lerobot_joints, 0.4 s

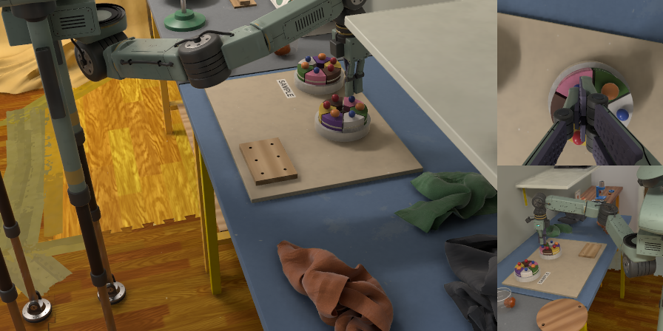R joints 60 104 -81 76 -82 97 8, 799 -216 106, 10 -3 -99, 17 -98 5, 0. Torso joints 561. Base. Camera 229 -1541 911, 18 79 -59, 97 -24 -3
{"j1.pos": 60.0, "j2.pos": 103.6, "j3.pos": -80.9, "j4.pos": 75.8, "j5.pos": -82.1, "j6.pos": 97.1, "j7.pos": 7.8, "grip.pos": 0, "t1.pos": 560.9, "forward.pos": 0.0, "left.pos": 0.0, "turn_left.pos": 0.0}

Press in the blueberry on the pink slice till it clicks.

{"j1.pos": 56.2, "j2.pos": 103.0, "j3.pos": -82.8, "j4.pos": 69.0, "j5.pos": -80.2, "j6.pos": 101.1, "j7.pos": 5.6, "grip.pos": 0, "t1.pos": 560.9, "forward.pos": -0.1, "left.pos": -0.2, "turn_left.pos": 0.0}
